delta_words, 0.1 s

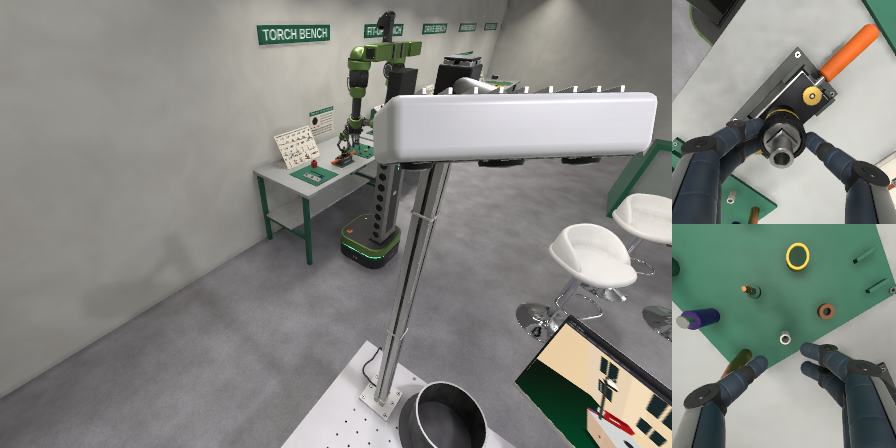R 190 982 2688, 0 100 0, 38 0 -93, 34, tips 0 -26 145, 12 26 146, -12 25 147. L 80 955 2439, -1 100 0, -100 -1 0, 42, tips 0 30 145, 12 -29 146, -12 -30 146. Base. Camera 1866, 1 59 81, 100 -1 0

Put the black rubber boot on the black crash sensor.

R right 0 tipaway 0 open 1t500499500i500500500m500500500 L down 1 tipaway 0 open 2t500502500i500498500m500498500 B500500500
